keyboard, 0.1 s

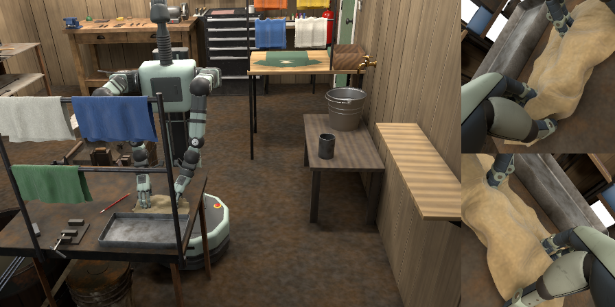R -398 992 1437, 9 100 -2, 4 -2 -100, 76, tips 12 -4 105, 18 82 106, 3 87 105, -11 83 102. L -270 990 1421, -7 100 1, 48 3 88, 29, tips 14 -30 105, 17 -69 108, 3 -73 106, -11 -81 102. Base. Camera 1724, -2 47 88, 100 4 0

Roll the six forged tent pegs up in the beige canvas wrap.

R> x39 thumb 0 8 -1 index -1 -5 0 middle 0 -3 0 L> r1 x22 thumb 0 -1 -2 index 0 4 -2 middle 0 7 -1 ring 0 3 0
